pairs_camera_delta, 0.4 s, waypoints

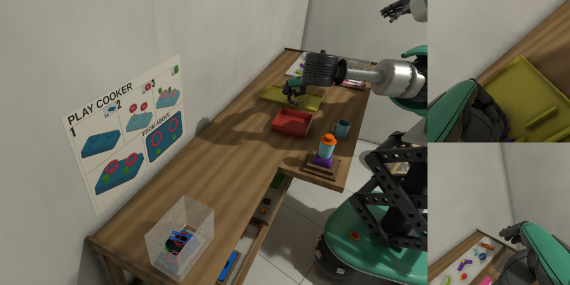R 801 -583 1358, -75 44 49, 10 -67 74, 96, tips 15 -12 123, 21 106 124, 4 106 125, -13 107 122, -28 104 102. L 343 -199 1329, -17 75 64, 85 44 -28, 0, tips 22 -44 81, 17 -50 125, 6 -43 74, -10 -40 66, -22 -39 60. Base. Camera 650, 0 -80 -60

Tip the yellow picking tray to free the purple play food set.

R: position x=+0 y=+0 z=+0 thumb thumb_x=+0 thumb_y=+0 thumb_z=+0 | L: position x=+4 y=-5 z=-6 rotation rx=-10.3 ry=+5.1 rz=-8.5 grip=+1 thumb thumb_x=+0 thumb_y=-1 thumb_z=+0 index index_x=+0 index_y=+1 index_z=+0 middle middle_x=+0 middle_y=+0 middle_z=+0 ring ring_x=+0 ring_y=+0 ring_z=+1 little little_x=+0 little_y=+0 little_z=+0 | base forward=+0 left=+0 turn_left=+0.0
